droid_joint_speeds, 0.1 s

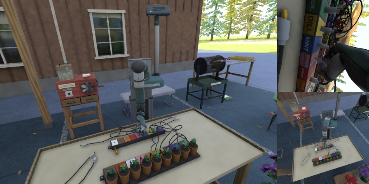R joints 12 70 127 -82 -68, 504 -122 61, 49 -68 -54, 81 59 0, 1, tips 18 35 106, 18 57 109, 7 46 62. Torso joints 792. Base. Camera 1317 -181 712, -93 10 -37, 13 99 -5

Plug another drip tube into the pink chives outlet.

[-0.03, 0.06, 0.00, -0.05, 0.01, 1.00, 0.000, 0.000, 0.000, 0.000, 0.000, 0.000, 0.000, 0.000, 0.000, 0.000, 0.000, 0.000, 0.00]
